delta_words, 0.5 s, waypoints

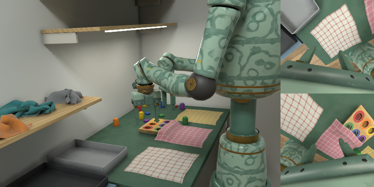R 117 386 1299, 0 100 1, -40 0 92, 70. L 8 376 1067, 0 100 1, 97 0 26, 70. Base. Camera 579, -1 24 97, 100 5 0

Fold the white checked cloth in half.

R left 5 up 5 near 59 ccw 19 close 9 L right 10 down 2 near 24 cw 19 close 9
